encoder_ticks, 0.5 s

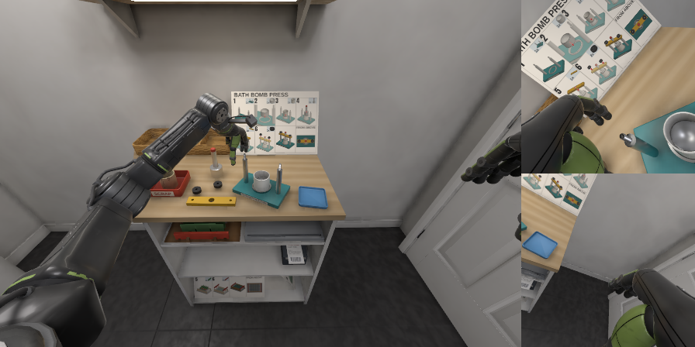R joints 119 61 -73 121 -88 101 -120, 390 -232 303, 0 0 -100, 100 0 0, 96, tips 15 -12 123, 21 106 124, 4 106 125, -13 107 122, -28 104 102. L joints 74 38 -48 75 52 -83 24, 643 282 136, -1 0 -100, -100 1 1, 79, tips 15 0 124, 24 -94 125, 7 -94 126, -10 -41 66, -21 -39 60. Torso joints 361. Camera 106 27 494, 76 24 -60, 30 -95 0
3402,2738,1221,3424,1046,3193,682,96,15,-12,123,21,106,124,4,106,125,-13,107,122,-28,104,102,2889,2479,1504,2904,2634,1103,2320,79,15,0,124,24,-94,125,7,-94,126,-10,-41,66,-21,-39,60,361

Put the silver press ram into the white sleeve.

3400,2740,1221,3427,1044,3192,683,96,15,-12,123,21,106,124,4,106,125,-13,107,122,-28,104,102,2957,2508,1509,2720,2638,1136,2239,79,15,0,124,24,-95,125,7,-94,126,-10,-41,66,-21,-39,60,362
